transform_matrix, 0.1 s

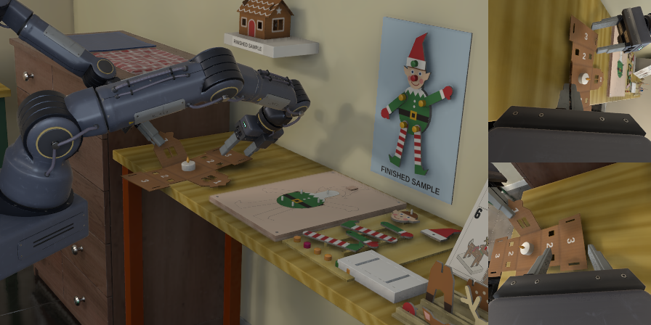R 614 -298 38, 7 69 -72, 91 -35 -24, 71. L 520 -126 55, 13 -71 -70, -33 -69 64, 2. Base. Camera -998 -1220 629, 83 46 -32, 50 -87 3
right matrix: 0.414 0.907 0.073 0.614 0.637 -0.346 0.689 -0.298 0.651 -0.239 -0.721 0.038; gripper: 0.071
left matrix: 0.936 -0.327 0.132 0.520 -0.142 -0.693 -0.707 -0.126 0.323 0.642 -0.695 0.055; gripper: 0.002
base: 0.000 0.000 0.000

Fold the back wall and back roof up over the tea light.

right matrix: 0.418 0.906 0.070 0.603 0.638 -0.348 0.687 -0.294 0.647 -0.242 -0.723 0.053
left matrix: 0.934 -0.331 0.133 0.519 -0.147 -0.697 -0.701 -0.126 0.325 0.636 -0.700 0.054; gripper: 0.000
base: 0.000 0.000 0.001
